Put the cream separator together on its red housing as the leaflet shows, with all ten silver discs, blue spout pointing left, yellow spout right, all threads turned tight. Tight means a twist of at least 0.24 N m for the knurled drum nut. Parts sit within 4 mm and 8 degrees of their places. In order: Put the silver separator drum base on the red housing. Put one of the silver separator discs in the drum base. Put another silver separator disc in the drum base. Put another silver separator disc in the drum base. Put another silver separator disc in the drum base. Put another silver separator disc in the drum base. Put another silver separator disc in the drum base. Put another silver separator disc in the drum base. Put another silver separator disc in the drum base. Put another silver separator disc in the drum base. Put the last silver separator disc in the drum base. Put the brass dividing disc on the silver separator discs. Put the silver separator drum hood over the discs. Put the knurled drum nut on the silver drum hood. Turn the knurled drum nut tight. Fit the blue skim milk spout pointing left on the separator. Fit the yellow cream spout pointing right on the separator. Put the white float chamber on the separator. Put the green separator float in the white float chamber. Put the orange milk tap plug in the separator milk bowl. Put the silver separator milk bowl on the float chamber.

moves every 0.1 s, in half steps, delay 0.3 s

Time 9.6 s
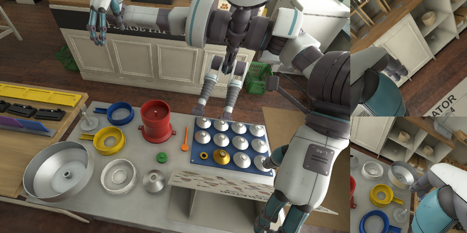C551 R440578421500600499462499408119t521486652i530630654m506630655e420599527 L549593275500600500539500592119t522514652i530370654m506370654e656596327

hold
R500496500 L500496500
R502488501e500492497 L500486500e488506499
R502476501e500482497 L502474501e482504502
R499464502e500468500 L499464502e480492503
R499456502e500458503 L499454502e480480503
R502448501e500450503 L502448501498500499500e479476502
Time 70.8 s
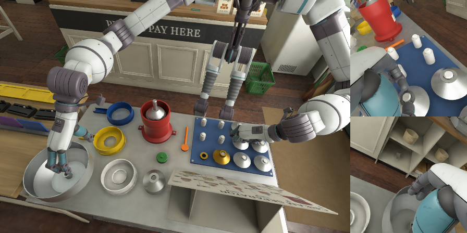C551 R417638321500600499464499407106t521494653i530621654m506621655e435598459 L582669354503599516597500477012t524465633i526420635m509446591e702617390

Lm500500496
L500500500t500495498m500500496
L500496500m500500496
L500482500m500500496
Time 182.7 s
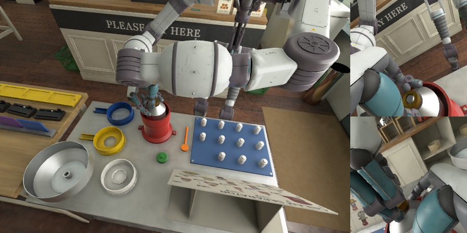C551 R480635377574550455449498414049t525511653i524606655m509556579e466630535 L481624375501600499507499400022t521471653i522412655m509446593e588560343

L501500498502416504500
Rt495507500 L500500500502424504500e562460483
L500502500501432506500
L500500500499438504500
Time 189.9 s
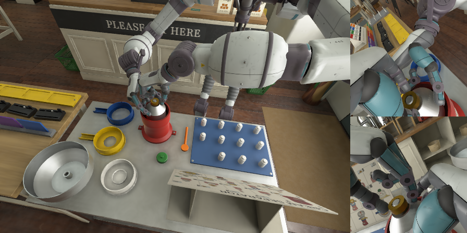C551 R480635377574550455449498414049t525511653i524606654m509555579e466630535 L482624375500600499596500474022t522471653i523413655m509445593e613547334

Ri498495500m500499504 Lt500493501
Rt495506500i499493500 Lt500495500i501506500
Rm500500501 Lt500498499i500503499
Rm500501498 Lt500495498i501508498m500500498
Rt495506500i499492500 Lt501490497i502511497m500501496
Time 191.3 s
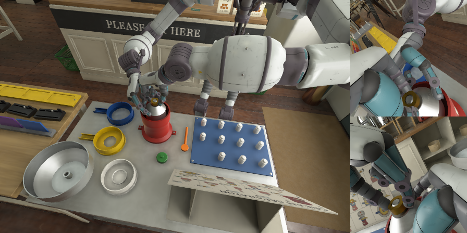C551 R480635377574550455449498414049t525511653i524606654m509555579e466630535 L481624375499600499579500439015t522467653i523418655m509446584e610557336

Rt495506500 L496500499500594497500m500499498
R500512500i499492500m500500499 L496500499500600497500e394496535
L497500500498600496500
L497500500498600496500e393478544
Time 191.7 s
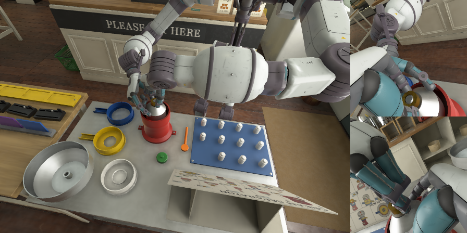C551 R480635377574550455449498414049t525511653i524607654m509556581e466630535 L482624375498600500537501407015t522467653i523418655m509446580e597564340

Rt495507499i499491500m500500499 L497500500497600498500
L498500499495602497500e407470544
Rm500500499 L498500499495602497500
Rt494506500i499492500 L497500500495600497500e431464539
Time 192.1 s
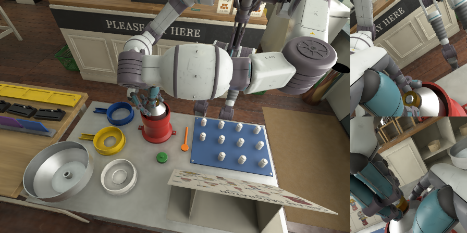C551 R480635377574550455449498414049t525511653i524606654m509556580e466630535 L481624376498600502457501410015t523467653i523418655m509445579e576561349

Rt494505500i498493500 L498500499495600497500
Rt494504500i498494500m500500501 L498500499494600498500t499489497m500499499e461454524
Rm500500502 L498500499496596499500e474448513
Rt494505500 L500500497496564499500
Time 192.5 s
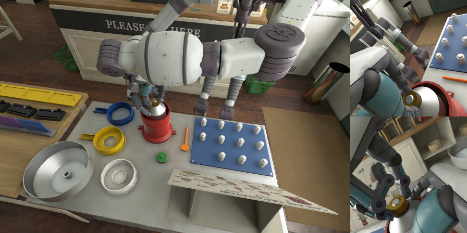C551 R480635377574550455449498414049t525511653i524606654m509555579e466630535 L481624376499600502411500455015t523467653i523418655m509445579e563555356

Ri499493500
Rt495506500 L497498498496504499500
Ri499492501
Rt495507500m500500499 Lt499491498i501510497
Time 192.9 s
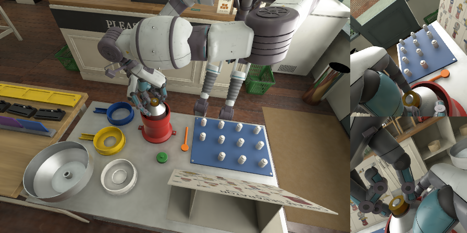C551 R480634377574550455449498414049t525511653i523607654m509555581e466630535 L482624376500600502400500509016t522467653i523418655m509444578e560548358

Ri499491500 Lt500497499i501504499
Rt495510499i500487499 Lt500501500i501500500
Rt495516499i500482499m500500499 Li500499500
Rt495515499i500484499 Lt500501500
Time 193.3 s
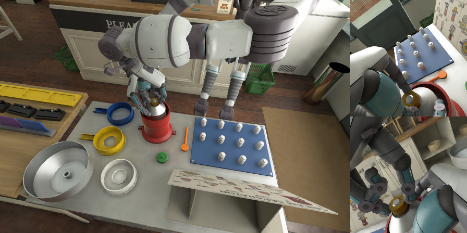C551 R480634377574550455449498414049t525511653i523606655m509555580e466630535 L482624376500600500400500509017t522467653i523417655m509444578e559548358

Rt495512499i499487499 Lt500501500
Rt495510500i499489500m500500499 L500502497t500503500i499499500
Rt495508499i499490500 Lt500504500i499497500
Rt495507499i499492500 Lt500502500
Lm500501503
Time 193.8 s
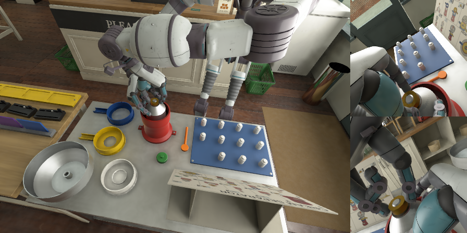C551 R480634377574550455449498414049t525512653i524606655m509555579e466630535 L481624376500600500400500509019t522469653i523415655m509444578e559548358

Rt495506500i499492500 L498502499500496500500m500502508
Ri499493500 L498502499500464500500m500502509
Rt495505500m500500501 L498502499500426500500m500501509e513530495
L498502496500404500500m500500506
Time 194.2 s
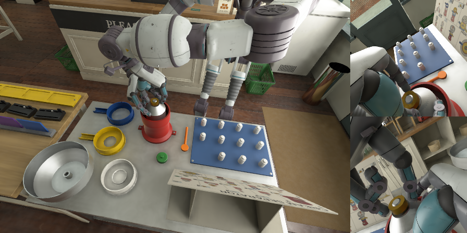C551 R480635377574550455449498414049t525511653i524606655m509555579e466630535 L482624376500600500400500508022t522471653i522412655m509445582e559548358

Rt494506500i498492500 L498500496502400501500m500500503e535532478
Rt495507500 L500502497502400501500m500499502
Ri499491500 L500500497502400501500e563526464
Rt495508499m500500499 L500502497502400501500
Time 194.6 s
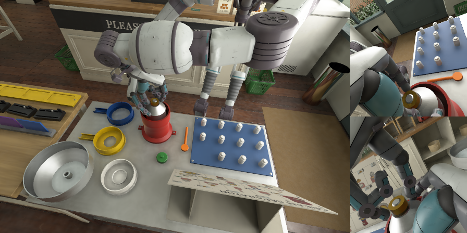C551 R480635377574550455449498414049t525511653i524607655m509555580e466630535 L481624376500600499415500448022t522471653i522412655m509446591e563555356

Ri499490500 L501500496503400502500e589522455
L501502496503400502500
Ri499491500 L501500496503400502500e606512455
Rt495506500i499492500 L501500498502400504500
